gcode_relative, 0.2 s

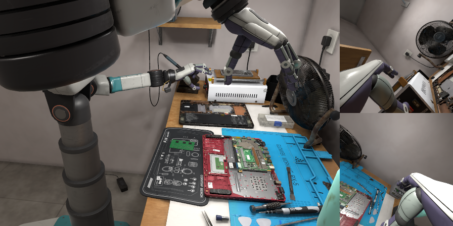R 489 -170 1086, 7 -1 -100, 99 -14 7, 93, tips 15 -10 122, 21 103 119, 4 105 123, -13 105 119, -28 101 98. L 401 460 852, 81 28 -52, -52 -5 -85, 74, tips 15 -3 122, 24 -92 122, 7 -92 122, -9 -32 78, -18 -32 70. Camera 370 -651 1252, -10 88 -46, 99 12 2

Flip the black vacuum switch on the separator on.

T2 G91 G1 X4.0 Y0.5 Z-0.9 A0.0 B0.0 C0.0 S74.5
